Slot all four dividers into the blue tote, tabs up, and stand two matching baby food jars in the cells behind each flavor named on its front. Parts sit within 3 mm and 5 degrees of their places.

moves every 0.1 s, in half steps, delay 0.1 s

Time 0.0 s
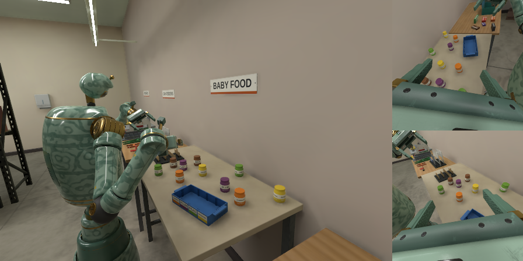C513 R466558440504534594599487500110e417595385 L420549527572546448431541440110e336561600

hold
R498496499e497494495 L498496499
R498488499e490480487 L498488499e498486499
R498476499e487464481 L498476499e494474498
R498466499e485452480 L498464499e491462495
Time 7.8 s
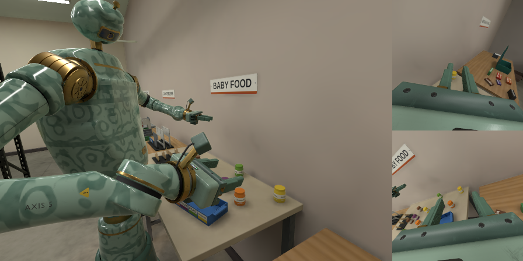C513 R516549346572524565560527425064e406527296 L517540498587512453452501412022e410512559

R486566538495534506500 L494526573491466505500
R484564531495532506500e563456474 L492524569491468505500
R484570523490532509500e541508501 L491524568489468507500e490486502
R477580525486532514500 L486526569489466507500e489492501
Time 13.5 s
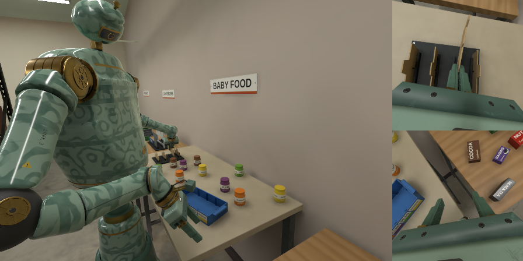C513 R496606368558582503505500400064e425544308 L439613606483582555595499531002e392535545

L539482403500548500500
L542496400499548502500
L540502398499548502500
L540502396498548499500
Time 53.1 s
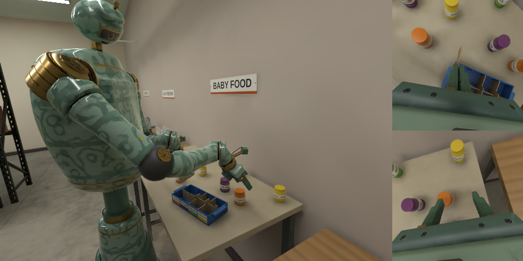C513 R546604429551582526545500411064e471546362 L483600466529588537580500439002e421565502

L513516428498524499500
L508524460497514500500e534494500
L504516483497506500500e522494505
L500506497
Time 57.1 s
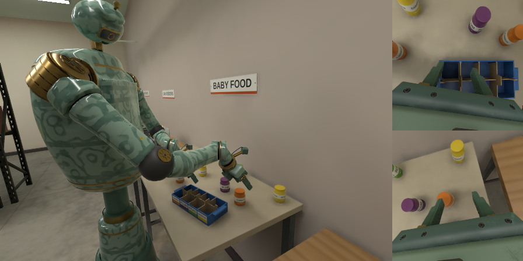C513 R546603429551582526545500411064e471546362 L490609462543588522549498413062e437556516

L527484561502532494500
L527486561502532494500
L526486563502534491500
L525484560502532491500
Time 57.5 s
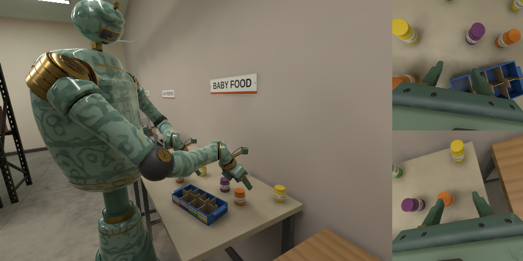C513 R546603429551582526545500411064e471546362 L496605476551585512526498403064e439544534

L522488549504526493500
L515494536502520494500
L509496520501512496500
hold
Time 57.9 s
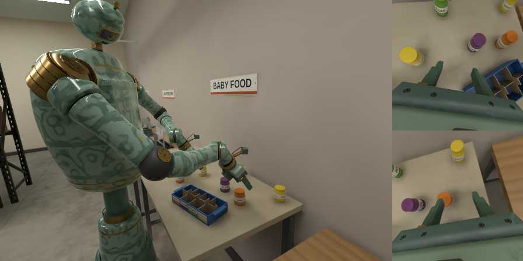C513 R546603429551582526545500411064e471546362 L501603487557582502505499400064e437532545

hold
L498500499
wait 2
B500500503
B500500510
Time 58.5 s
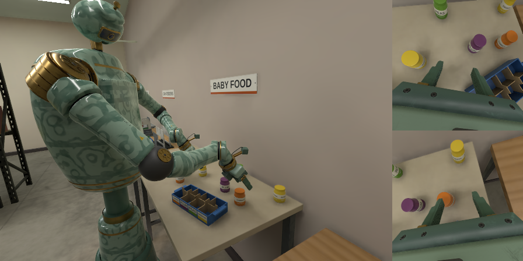C513 R546603429551582526545500411064e471546362 L501603488558581501503499400064e436531546

B500499521
B500498532
B500498543
B501497552
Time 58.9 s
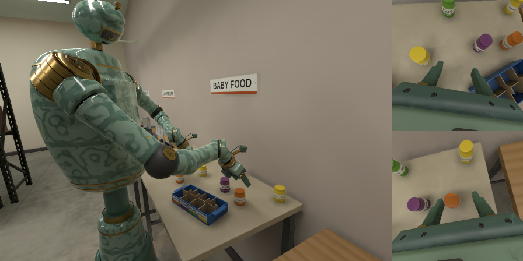C513 R546603437550582529550500413064e474546365 L497603493558581505509499400064e429532547

B501497560
B501497566
B500497572
B500496576
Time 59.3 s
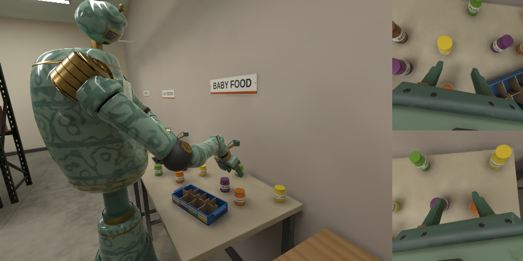C513 R542604460544582537565500424064e484546377 L484603507556581515527499404064e407532548

B501496577
B501497577
B501497575
B501496572
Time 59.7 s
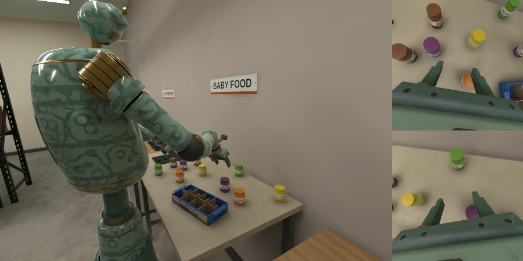C513 R530603489534582546581500441064e494546395 L463603520551581528549499413064e378531542

B500497566
B500497559
B500497551
B500498542
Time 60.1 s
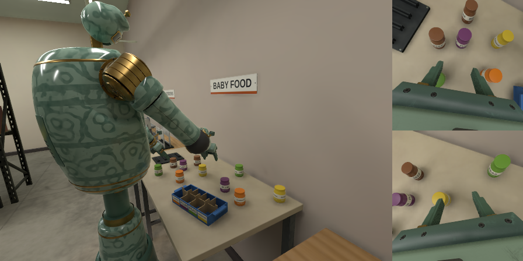C513 R514603511524582552591500459064e498546411 L442603528544581538566499425064e355531532

B501499532
B501499522
B500500510
hold
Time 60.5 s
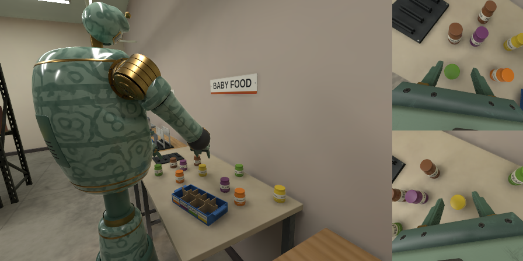C513 R504603521518582554595500469064e499546420 L431603531540581542573499432064e344531525

hold
hold
hold
R499514502 L497516500
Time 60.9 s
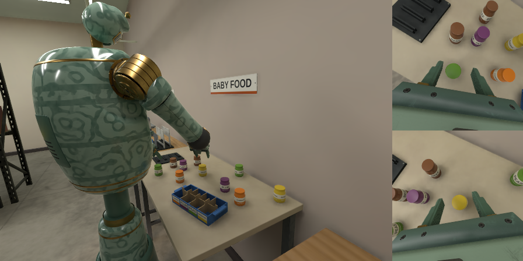C513 R504603522518582555595500469064e499546420 L431603531540581542573499432064e344532525

R496530502500498500500 L496532502499498502500
R495534503 L496536502
R495528503 L497532500
R497516500 L497518500
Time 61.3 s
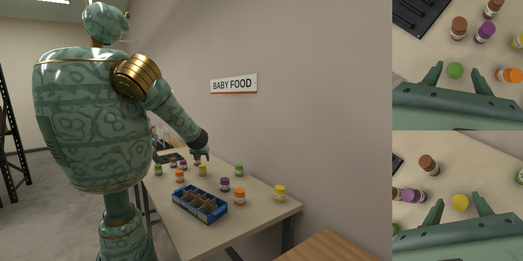C513 R503610522517582555595500470064e497546422 L430610531539582542574500433064e345534524

L498504499
hold
hold
R500516500500498500500
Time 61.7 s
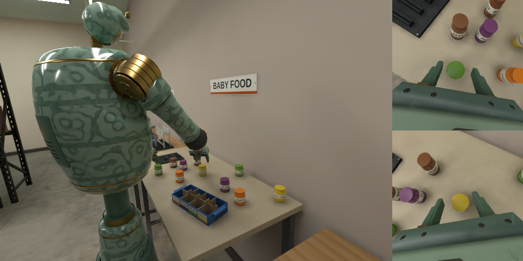C513 R503611522517582555595500470064e496547422 L430611531539582542574499433064e345535524

R500532497
R500532497
R500528497
R498520499
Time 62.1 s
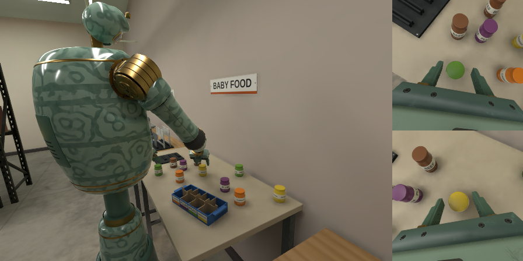C513 R503617522517582555596500471064e494547424 L430611531539582542574499433064e345535524

R500510500
R500504500
hold
hold
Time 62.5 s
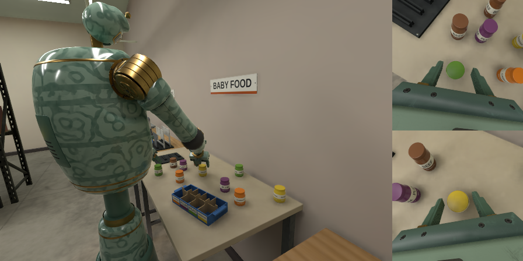C513 R503619522517582555596500471064e493547425 L430611531539582542574499433064e345535524

R500498500500500500460
R500498500500500500460
R500498500500500500460
R498498499500500500490
R500494497500500500490
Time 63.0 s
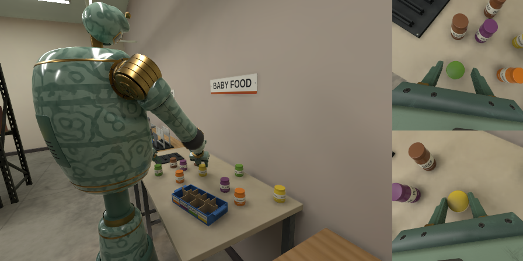C513 R503619522517582555596500471046e493547425 L430611531539582542574499433064e345535524

R501474496500502500490
R502450491500506500500
R504434470500512500500
R511428444500516500500
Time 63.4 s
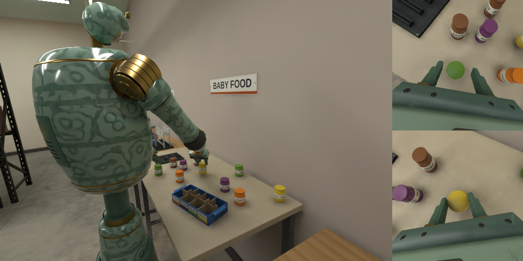C513 R503614521518582554595500469046e496547422 L430611531539582542574499433064e345535524

R514440421502518501500
R516460406500518500500
R518478398500518500500e514522408
R518486398500518500500
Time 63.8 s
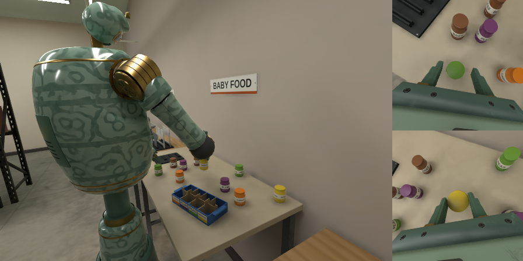C513 R506601505525582552590500457046e503551405 L430611531539582542574499433064e345535524

R517494395500518500500
R517500392499518502500
R517502392497518500500
R517502395498518499500
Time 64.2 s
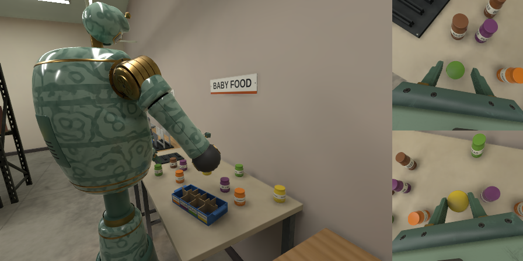C513 R510599482531582549584501445046e505553384 L430611531539582542574499433064e345535524

R517502395500520500500
R516502393500520500500
R516502393500518500500e497470409
R517502392498518499500
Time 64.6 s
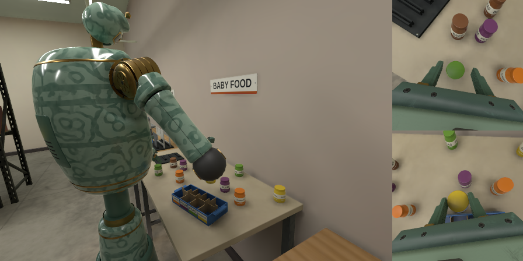C513 R513599459538582544575501434046e506549364 L430611531539582542574499433064e345535524

R517502395497518500500
R515502403499518502500
R511508428500512500500
R506514455498508499500
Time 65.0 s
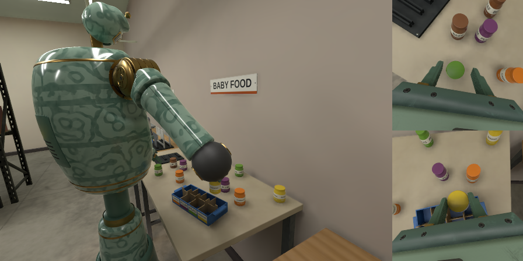C513 R517599436543582538566501425046e507539346 L430611531539582542574499433064e345535524

R504510480
hold
hold
hold
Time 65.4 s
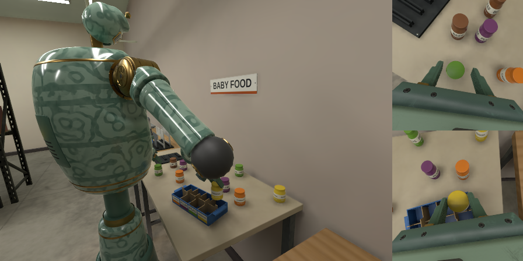C513 R518601430544582536563500422046e507536342 L430611531539582542574499433064e345535524

R497518497 L499508502
R494534498 L500518503
R496542499 L502520501498498499500
R498544499 L502520501
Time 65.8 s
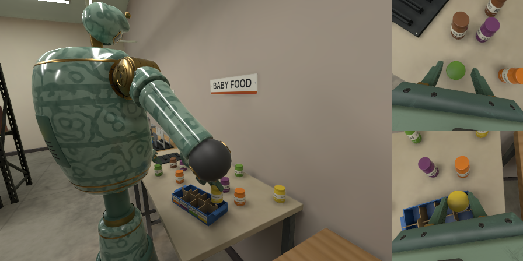C513 R517606430545582536563500422046e506538342 L430613532539582542574499433064e345535523

R500544500 L502518501500500500500
R500542500 L500516500
R500534500 L497512500
R498526499 L497508500
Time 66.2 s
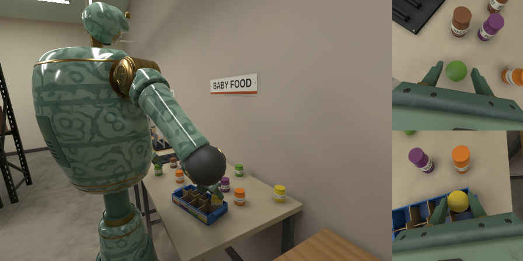C513 R517616430544582536563500423046e503542344 L430617532539582542575499433064e347537522

R498514499 L500506500
L501504498
hold
L502500501
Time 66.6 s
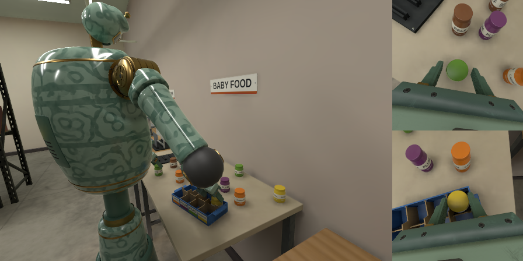C513 R517618430545581536563500423046e502543345 L430619532539582542575499433064e347538522

R500506500500500503510 L502500501500500500460
R500506500500500503504 L500500500500500500460
L500498500500500500460
R498498499500500500500 L500498500500500500490
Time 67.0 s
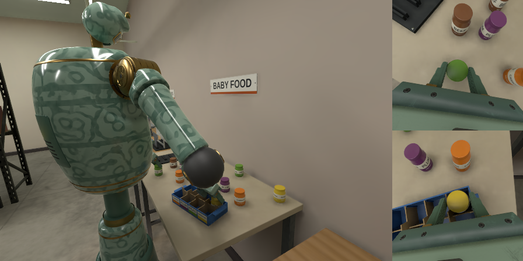C513 R517619430544582536563500423050e502543345 L430619532539582542575499433046e347538522

R500494497 L500494500500500500490
R504474498 L501474498500504500490
R514454502500502500500 L505448494500508500500
R549456510500506500500 L519430477500514500500
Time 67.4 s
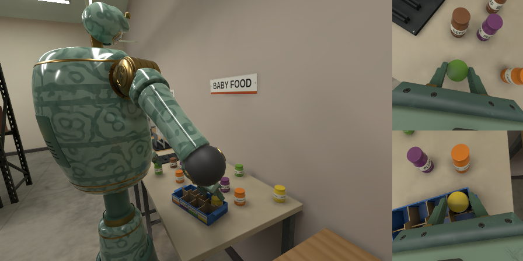C513 R518615430544582536563500422050e503542344 L430615532540582541573499432046e346537523

R584470518499508502514 L536422460500522500500
R604484522499510502500 L551436441500524500500
R610492521500510500500 L563454428500524500500
R607494522500510500500 L569472420500526500500
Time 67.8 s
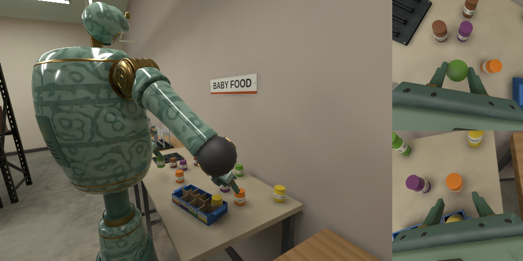C513 R537610434546582533558500418064e510538348 L439600521546582535561499421046e348533526

R606496523500510500500 L570482416498526499500
R606498523498508499500 L570490416500524497500
R607498522498508499500 L570496416501524498500
R607498522501510498500 L570498416500526500500
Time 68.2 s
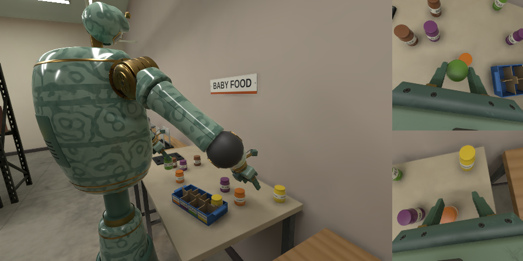C513 R561609439548583529552499415064e516537357 L455597503552582525545499411046e361540524

R606500520501510498500 L570498416500526500500
R603502520498510499500 L569500414498524499500
R598504519498508499500 L569498414498524499500
R578508516500506497500 L569498414500526500500
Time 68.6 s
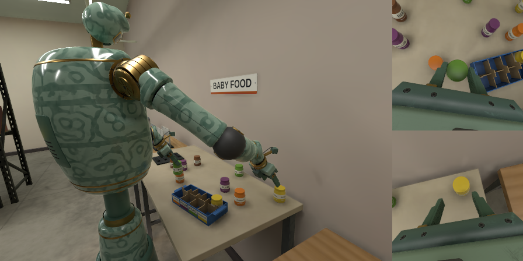C513 R584609444551582525545500411064e520537370 L471597484556582515527499404046e379546518

R551510511500506497500 L568498416500526500500
R525508505 L566498414498526499500
L566498414498524499500
R498500499 L566498414500524500500
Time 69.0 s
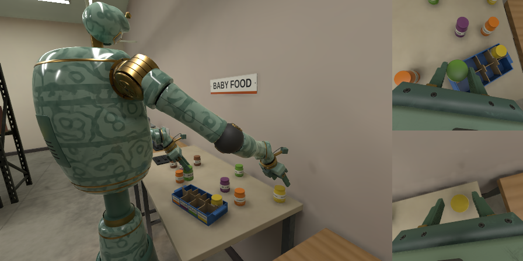C513 R594611446552582524542499409064e522537383 L486597465557582504508499400046e397548510

L568498416500524500500
L566498417498524499500
L561498423498524499500
L545506443498518499500
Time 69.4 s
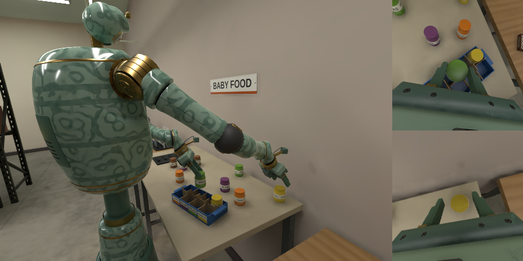C513 R594611446552582523542499409064e522537383 L502597447557582494489500401046e414545499

L527512465498510499500
L512510486
L503504497500502500500
hold
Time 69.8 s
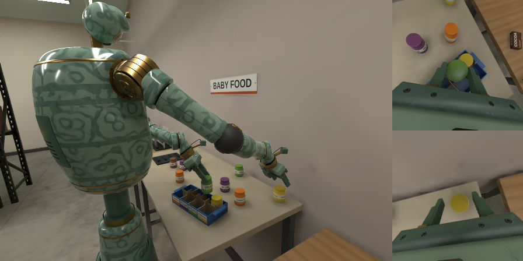C513 R594611446552582523542499409064e522537383 L507599440557582489482499402046e421543492

hold
R498508499 L497522503
R496518499 L496544505
R496520499 L496550502
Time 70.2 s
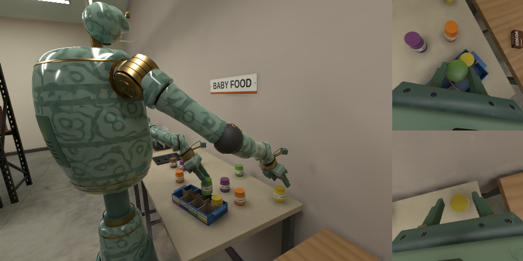C513 R594613445552582523542499409064e522537383 L507602440557582489482499402046e421543491

R496518499 L497548500
R497518500 L497546500
R498516499 L500542500
R500512500 L498534499
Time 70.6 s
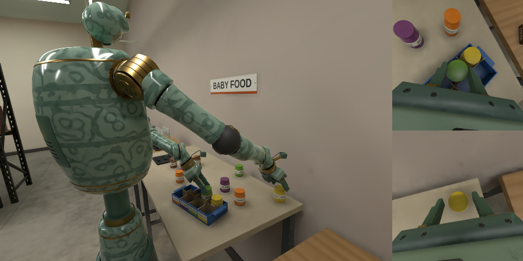C513 R593617445552582523542499409064e520539385 L507613440557582489482499402046e420546488

R499508502 L497526500
R497506500 L499514502
R498504499
hold
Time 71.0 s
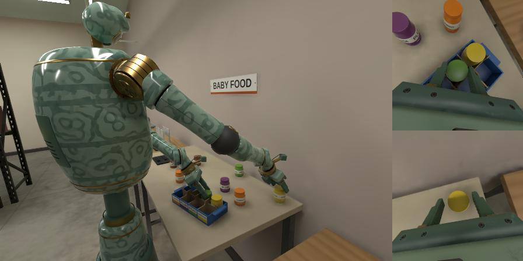C513 R593619445552582524542499409064e520540387 L507618440557582489482499402046e420547485

hold
R500500500500500500460 L498502499500500500510
R500500500500500500460 L498502499500500500504
R500498500500500500460
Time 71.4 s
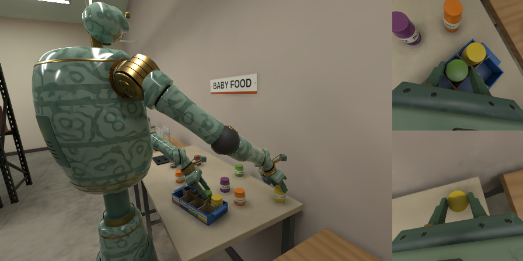C513 R593619445552582523542499409046e520540387 L507618440557582489482500402053e420547485

R498498499500500500490
R498494499500500500490 L499494502
R497472500500502500490 L497474503500498500500
R494448498500504500500 L495454512500496500500
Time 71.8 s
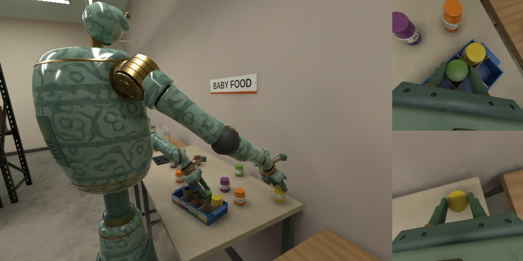C513 R593618445552582523542499409046e520540387 L507617440557582489482499402050e420547485

R478428492500508500500e506490443 L484458547500488503500
R457416485502512501500 L473470579500480503515
R434426479500514500500 L466482597500478503500
R415444474500516500500 L465490604500476503500e451504558
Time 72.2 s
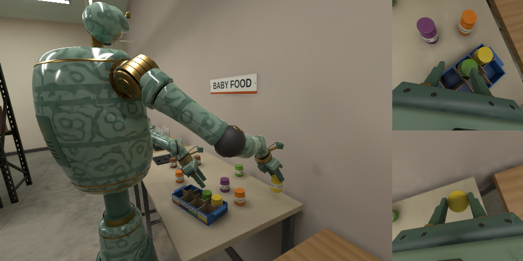C513 R587602443554582520535499406046e521537375 L502609452556582495493499400065e416546494

R407466472500516500500 L465498601500476503500e451502550
R401478469499514502500 L464500603500476503500e452498548
R399488468499514502500 L465498601500476503500e453494547
R396496468499516502500 L464500603500476503500e454492543
